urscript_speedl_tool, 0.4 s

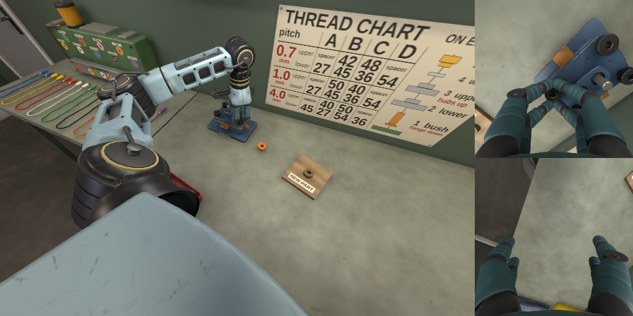R 406 246 -36, -1 100 -1, -4 1 100, 112, tips 19 -66 131, 19 66 131, -19 66 131, -19 -66 131. L 6 429 509, 0 100 0, -26 0 97, 0, tips 18 5 130, 19 -6 131, -19 -6 130, -19 5 130. Base. Head 47 52. Camera 515, 0 79 61, 100 0 0

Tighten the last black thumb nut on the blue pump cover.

speedl(in_tool([0.000, -0.001, 0.000, 0.00, 0.00, 0.00]), a=5) # right
rq_move(0) # right
set_thumb([0.000, 0.000, 0.000]) # right
set_index([0.000, 0.000, 0.000]) # right
set_middle([0.000, 0.000, 0.000]) # right
set_ring([0.000, 0.000, 0.000]) # right
speedl(in_tool([-0.001, -0.003, 0.000, 0.00, 0.00, 2.22]), a=5) # left
rq_move(255) # left
set_thumb([0.000, 0.000, 0.000]) # left
set_index([0.000, 0.000, 0.000]) # left
set_middle([0.000, -0.003, 0.000]) # left
set_ring([0.000, 0.000, 0.000]) # left
set_base([0.000, 0.000, 0.000])
set_head([0.00, 0.00])
